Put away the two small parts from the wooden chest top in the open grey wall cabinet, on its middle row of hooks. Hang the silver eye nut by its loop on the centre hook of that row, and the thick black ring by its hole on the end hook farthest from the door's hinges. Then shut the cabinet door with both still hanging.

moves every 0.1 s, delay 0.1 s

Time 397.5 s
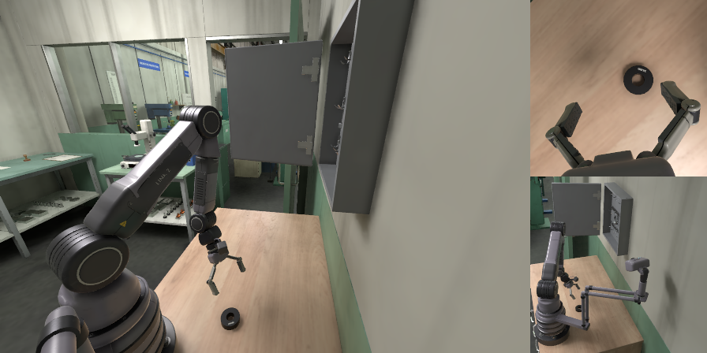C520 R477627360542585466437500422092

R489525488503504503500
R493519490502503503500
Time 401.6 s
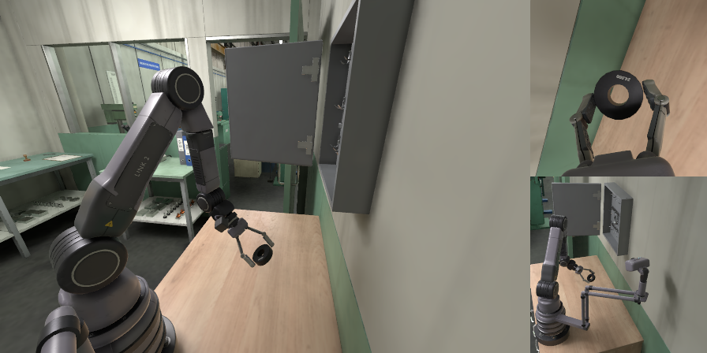C520 R501591357572559463431556454058

R517444499505506483500
R516443498506506484500
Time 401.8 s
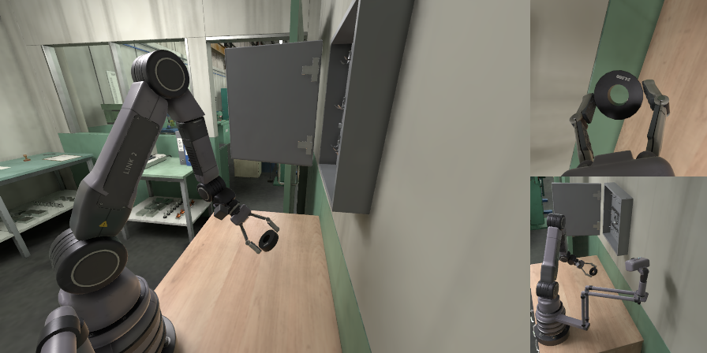C520 R504579356577551462436565459058

R515443498506506484500
R515442497505506484500
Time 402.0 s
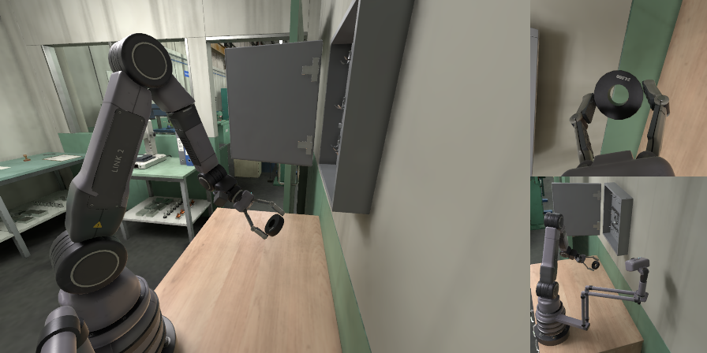C520 R507568356580544460442574465058

R515443497505506484500
R514443497506506484500
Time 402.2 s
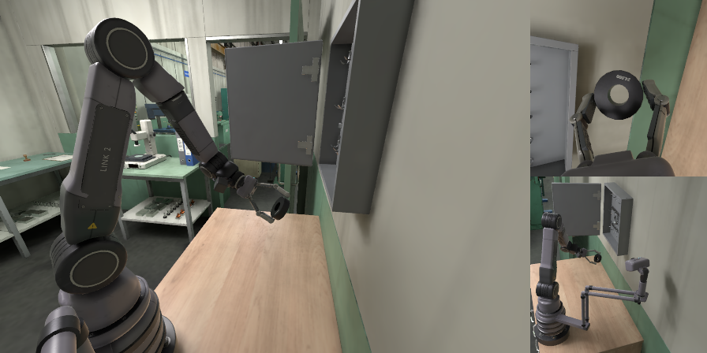C520 R510556355583536458449581471058

R514443497506507484500
R514443496505507484500
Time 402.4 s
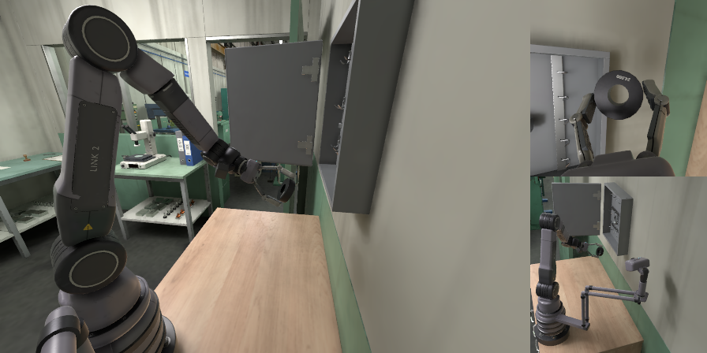C520 R513544355585529456458588477058

R515443496505507484500
R516443496506507483500
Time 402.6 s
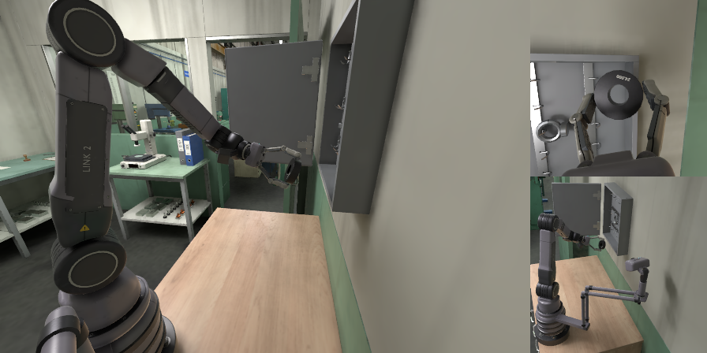C520 R516532354585521452467593482058

R518445495506507483500
R520452495506507484500
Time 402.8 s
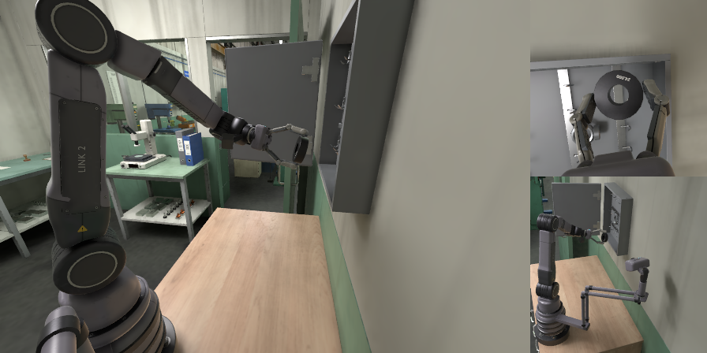C520 R520520353585513448478597488058

R520460496505506485500
R520471496504505487500
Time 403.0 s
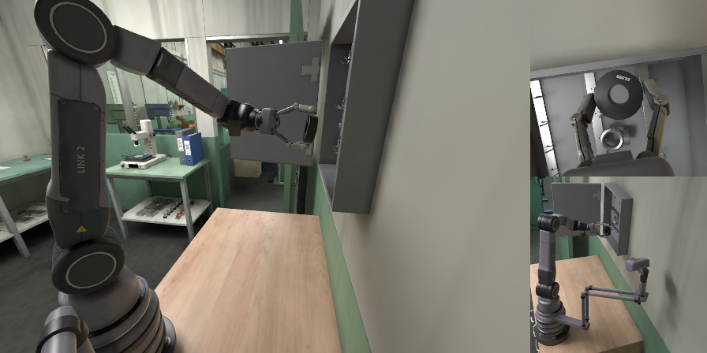C520 R524510352583507444488599494058

R519480496503505490500
R512491498502503494500
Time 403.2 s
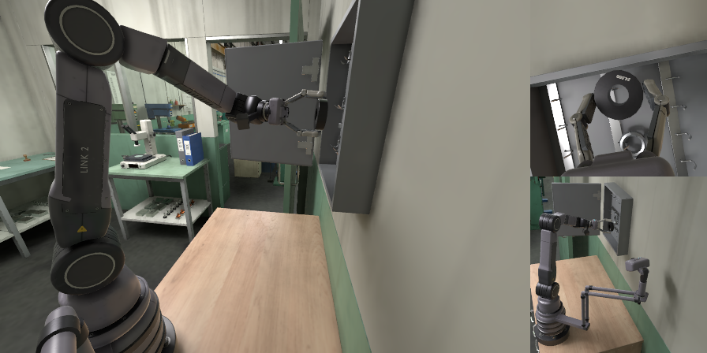C520 R528505351581501442497600497058

hold
hold
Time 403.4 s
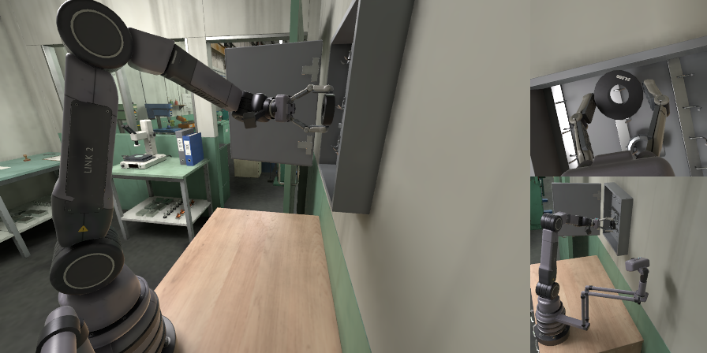C520 R530503350580499440500600498058

hold
R508499499501500502500
R516498498502501503500
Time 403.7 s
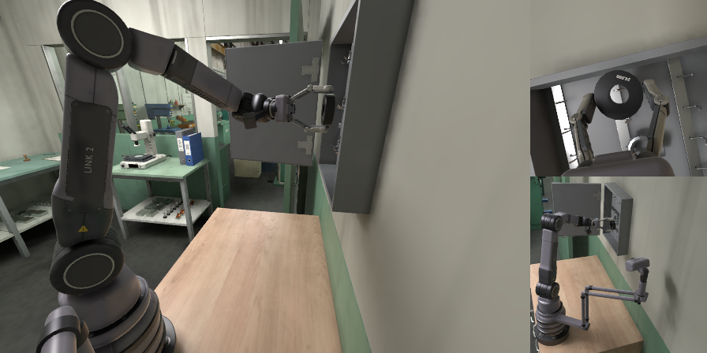C520 R530503350580499440500600498058

R520499497
R520500496
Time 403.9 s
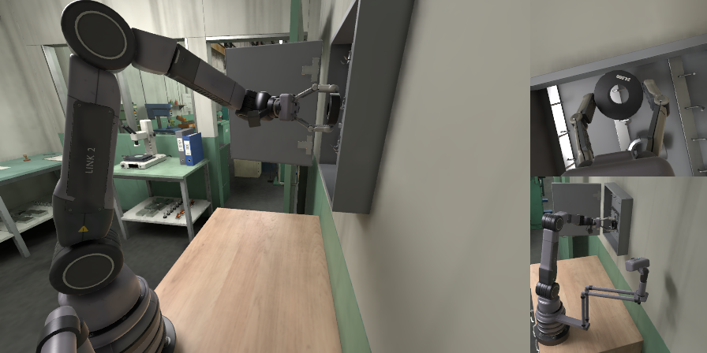C520 R533503350580501440498600499058

R519500496
R517499496
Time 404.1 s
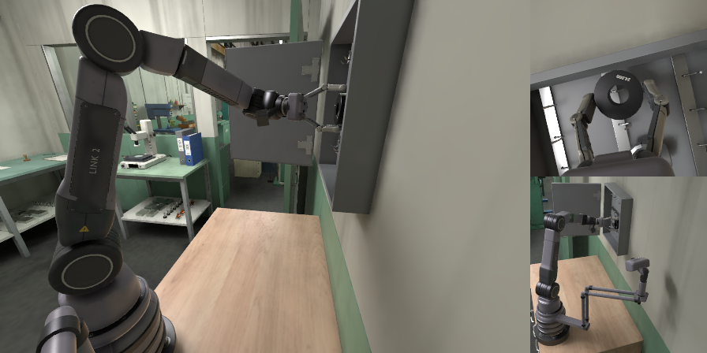C520 R537503349579502439497600500058

R514501498
R510502498
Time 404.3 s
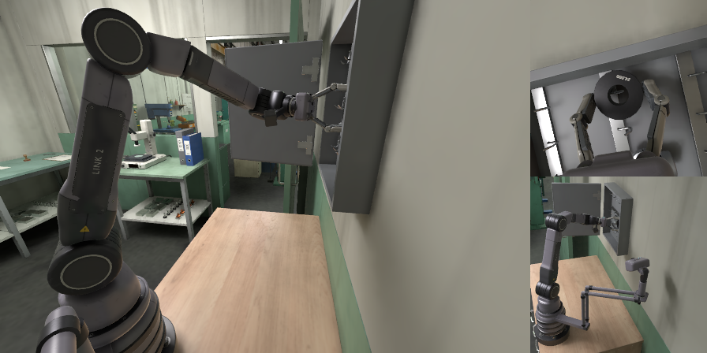C520 R541503348579502439497600500058

R506503498
R503504498
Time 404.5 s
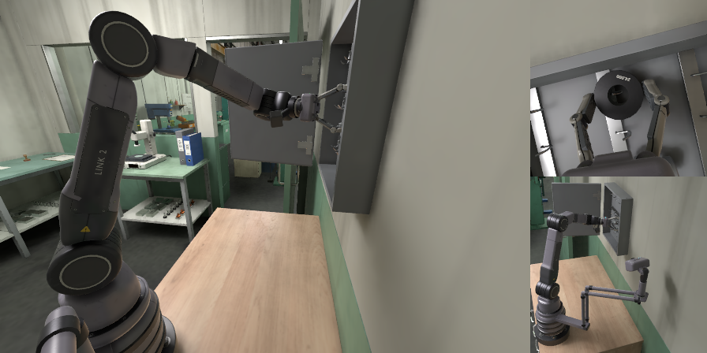C520 R543504348579502439497600500058

R501505499
R501504499
